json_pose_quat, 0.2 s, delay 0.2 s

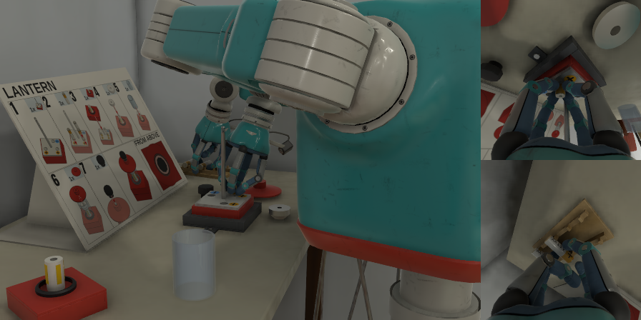R 653 -223 28, 34 -4 -94, -19 98 -11, 6, tips 0 23 85, 12 0 124, 0 43 123, -13 0 124. L 408 -35 56, 15 35 -93, -89 -36 -28, 10, tips 0 12 123, 13 0 123, 0 -12 122, -11 0 123. Base. Camera -231 739 357, 61 -76 -24, -78 -63 0
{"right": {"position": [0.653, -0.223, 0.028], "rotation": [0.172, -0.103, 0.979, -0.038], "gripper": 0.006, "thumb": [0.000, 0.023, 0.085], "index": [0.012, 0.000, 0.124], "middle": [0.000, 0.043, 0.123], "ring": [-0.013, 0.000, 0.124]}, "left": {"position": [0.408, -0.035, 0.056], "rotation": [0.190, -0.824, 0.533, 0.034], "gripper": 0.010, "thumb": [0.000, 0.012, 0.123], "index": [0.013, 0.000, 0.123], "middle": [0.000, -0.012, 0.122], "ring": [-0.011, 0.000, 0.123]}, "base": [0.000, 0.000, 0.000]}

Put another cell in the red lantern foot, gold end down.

{"right": {"position": [0.643, -0.218, 0.073], "rotation": [0.154, -0.030, 0.988, -0.005], "thumb": [0.000, 0.023, 0.084], "index": [0.010, 0.000, 0.124], "ring": [-0.011, 0.000, 0.123]}, "left": {"position": [0.409, -0.039, 0.069], "gripper": 0.017, "thumb": [0.000, 0.016, 0.123], "index": [0.017, 0.000, 0.123], "middle": [0.000, -0.016, 0.123], "ring": [-0.015, 0.000, 0.123]}}
